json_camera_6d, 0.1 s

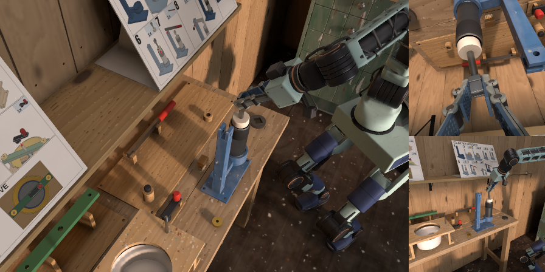R 103 -94 1001, -57 17 80, -49 72 -50, 19. Base. Camera 999, 5 -64 -77
{"arm": {"position": [0.103, -0.094, 1.001], "rotation": [0.659, 0.677, 0.329, -0.489, 0.717, -0.497], "gripper": 0.019}, "base": [0.000, 0.000, 0.000]}

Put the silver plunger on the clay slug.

{"arm": {"position": [0.102, -0.092, 1.001], "rotation": [0.656, 0.679, 0.329, -0.489, 0.715, -0.500], "gripper": 0.000}, "base": [0.000, 0.000, 0.000]}
